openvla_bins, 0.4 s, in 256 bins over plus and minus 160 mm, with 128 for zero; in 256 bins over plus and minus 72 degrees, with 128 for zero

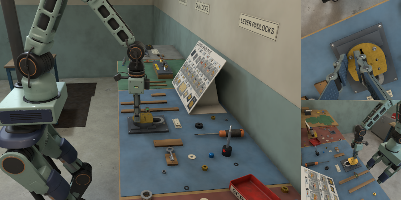R -55 68 1088, -1 91 42, 1 -42 91, 17. Base. Camera 590, 1 -90 -43

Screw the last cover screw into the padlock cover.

128 128 127 129 55 93 31 128 128 128
